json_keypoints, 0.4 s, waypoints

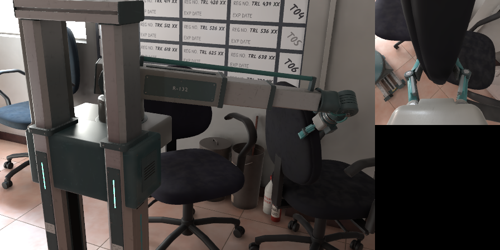R 516 -527 768, 51 49 -71, 75 -65 9, 64. Base. Camera -913 -650 1282, 86 38 -34, 41 -91 1
{"arm": {"points": [454.6, -585.9, 852.8, 484.1, -499.8, 763.9, 547.6, -554.7, 771.7]}, "base": [0.0, 0.0, 0.000]}

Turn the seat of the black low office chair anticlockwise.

{"arm": {"points": [457.8, -592.1, 850.5, 489.2, -509.1, 761.4, 546.3, -557.3, 768.2]}, "base": [0.0, 0.2, 0.000]}
